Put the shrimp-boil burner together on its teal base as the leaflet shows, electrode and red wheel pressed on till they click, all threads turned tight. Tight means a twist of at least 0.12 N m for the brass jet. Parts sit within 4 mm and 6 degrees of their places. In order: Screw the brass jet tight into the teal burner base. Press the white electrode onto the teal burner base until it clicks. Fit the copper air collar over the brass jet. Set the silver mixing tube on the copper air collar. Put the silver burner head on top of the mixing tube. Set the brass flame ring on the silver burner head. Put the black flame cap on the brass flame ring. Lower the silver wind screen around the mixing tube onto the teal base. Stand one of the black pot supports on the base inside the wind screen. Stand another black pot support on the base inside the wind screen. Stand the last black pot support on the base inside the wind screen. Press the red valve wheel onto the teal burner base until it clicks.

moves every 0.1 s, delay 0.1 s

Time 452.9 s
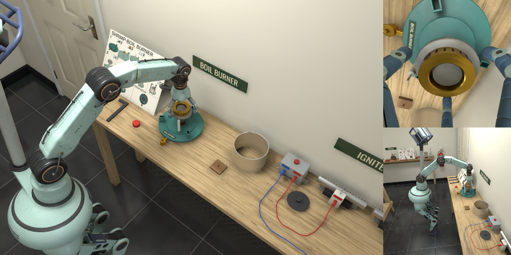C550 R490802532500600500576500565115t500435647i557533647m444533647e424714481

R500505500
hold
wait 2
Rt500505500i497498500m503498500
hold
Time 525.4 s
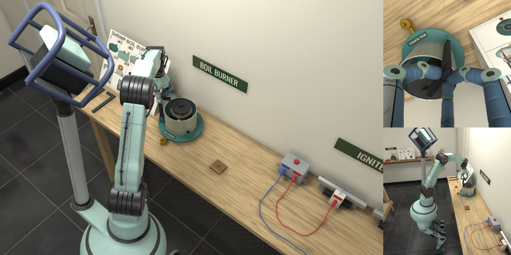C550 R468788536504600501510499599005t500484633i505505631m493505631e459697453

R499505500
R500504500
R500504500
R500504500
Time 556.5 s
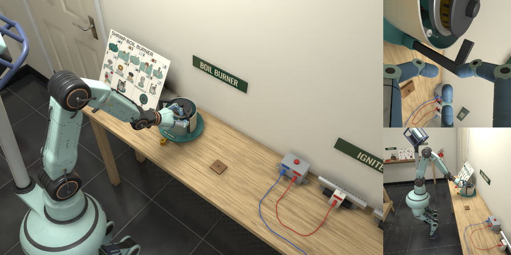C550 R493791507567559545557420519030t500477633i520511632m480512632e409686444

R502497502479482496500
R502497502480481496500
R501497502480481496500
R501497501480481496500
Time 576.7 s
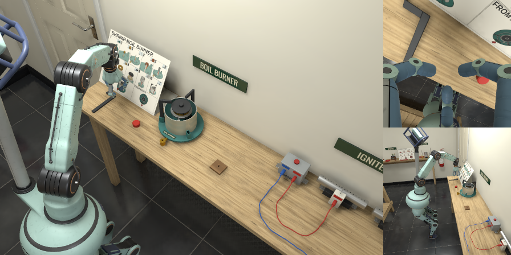C550 R405804565499600502579502438037t500474632i522513632m477513632e397709486

R473526527500501499500
R480526520500502500500
R490520511500501500500
R497514504500500500500
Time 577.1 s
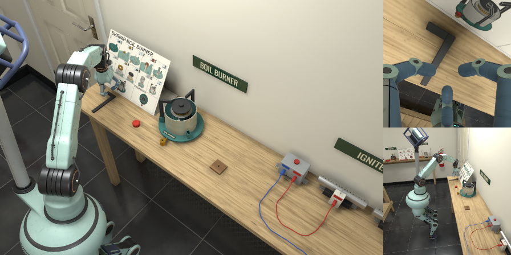C550 R394815575500600500577500437037t500474632i523513632m477513632e392719495

hold
R501502499
hold
R500500500
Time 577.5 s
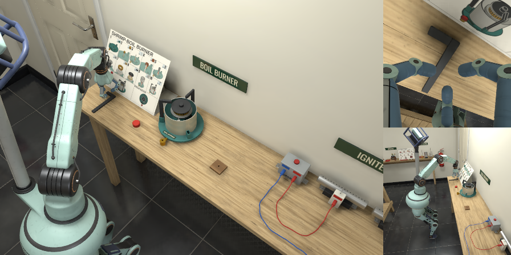C550 R394818576500600501577500437037t500474632i523513632m477513632e392720496

R500501501
R500506500
R501513500
R501521500
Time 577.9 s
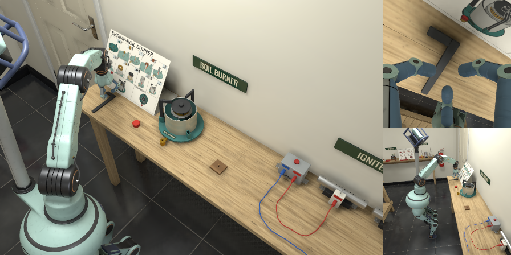C550 R394821576500600501577501437037t500474632i523513632m477513632e392721496

R501526500
R501524499
R501519500
R501513500
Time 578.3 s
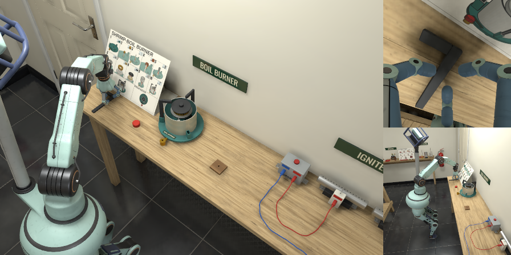C550 R394831576500600500577500437037t500474632i523513632m477513632e393726499

R500508500
R500505500
R500505500
hold
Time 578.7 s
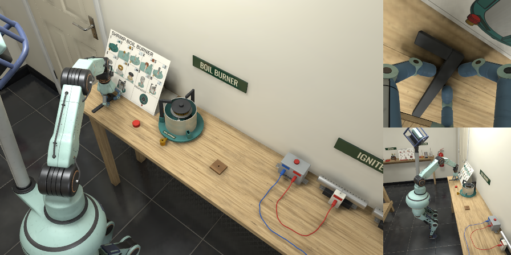C550 R394833576500600501577501437037t500474632i522513632m477513632e393727500

hold
Rt500506501i496498501m503498501
hold
Rt500505500i496498500m504498501
Rt500499499i496497500m504498500
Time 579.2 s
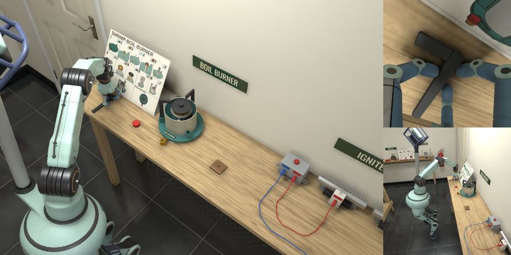C550 R394833576500600501577501437028t500479633i519512633m480512632e393727500

R500504499i496497500m504498500
R500505500t500498500i496497500m504498500
R500505500i496498501m503498501
Ri501500501m503498501
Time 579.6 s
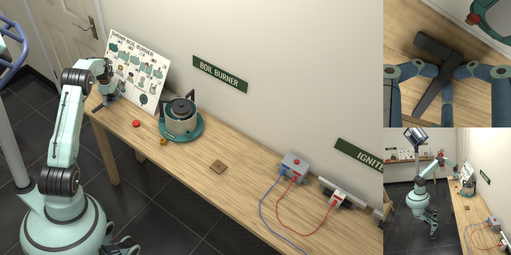C550 R395833576500600501577501437023t500477632i515509632m484509632e393727500

Rm503498501
Rm503498501
Rt500510495i488493492m510494493
Rt500519489i478487481m520488482
Rt500525482i473484471m525484471
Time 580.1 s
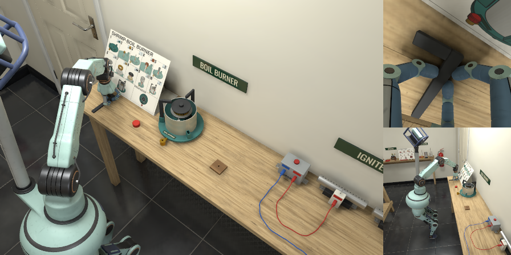C550 R394834576500600501577501437014t500479631i508509629m492509629e393727500

Rt500524484i480483478m520483477
Rt500525483i481482479m521483476
Ri479482476
Rm521483475
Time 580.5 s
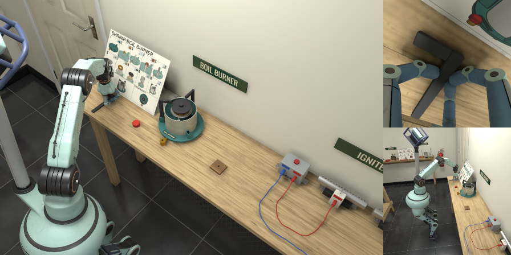C550 R394834576499600501577501437012t500479631i506509629m494509629e393727500

R501503500
R501496499
R500486499
R500469499502499500500t500525481i479482474
R499455498506499501500m521483473
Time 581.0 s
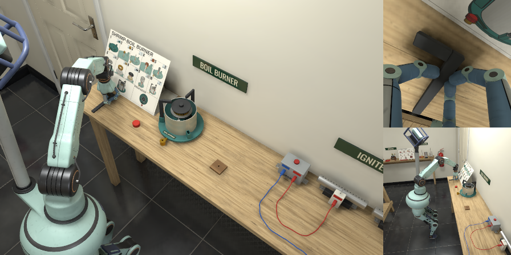C550 R394828576500600502578501437012t500480632i506509629m494509630e393723498

R498448496510498502500
R496446494513497502500i479482473
R495446492515497501500
R495447491517497501500
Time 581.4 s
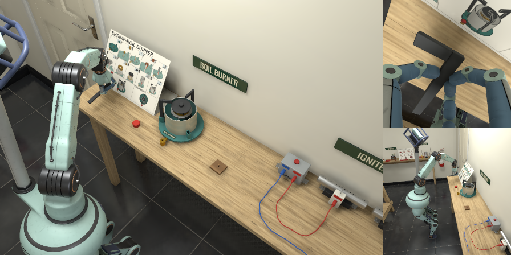C550 R393805574497598521580515442012t500480632i506509629m494509630e393705483

R496447489518497502500
R499448487518497501500
R506450484518499500500
R515454479518501499500
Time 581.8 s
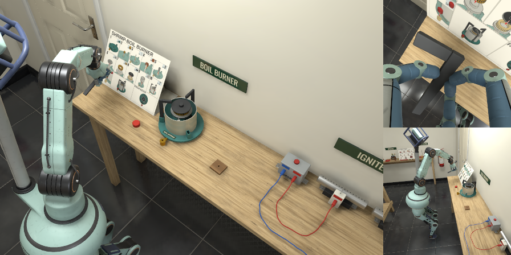C550 R393782569495588547582530451012t500480632i506509629m494509630e393690461

R525463474517504498500
R533474471515506497500
R539484470513508495500
R543491469512509494500
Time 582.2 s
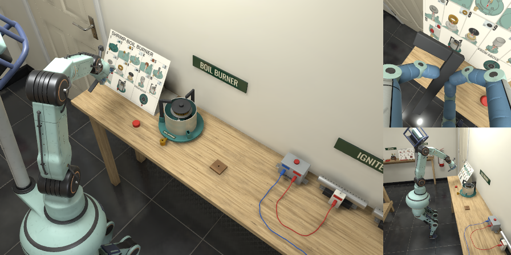C550 R407770558504574567579538453012t500480632i506509630m494509630e394682440

R543496469511510494500
R545500469510511493500
R545502470509511492500
R547502469509512491500
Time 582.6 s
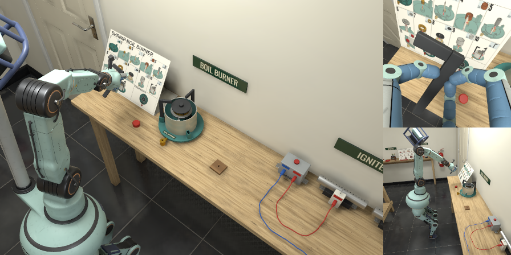C550 R425768545522561576576538447012t500480632i506509630m494509630e392680429

R547502469508512490500
R547502469507513489500
R546502470506513488500
R545502472504513488500
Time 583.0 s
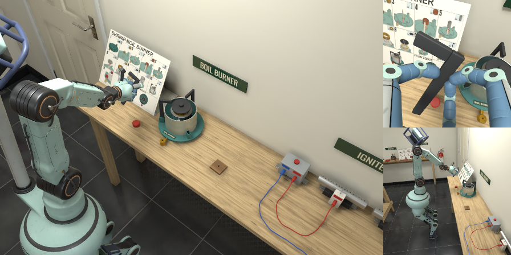C550 R445768532544547576571533438012t500480632i506509630m494509630e390679426

R545502472503514487500
R545502471503514487500
R545502471502514487500
R545502472501514487500
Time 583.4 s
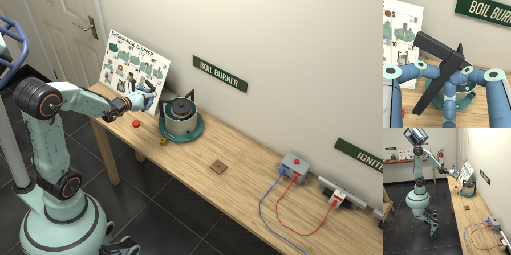C550 R465768519566533568563524426012t500480632i506509629m494509630e393680431

R545502473499514488500
R546503473499515488500
R546505475498514487500
R546508478498513488500
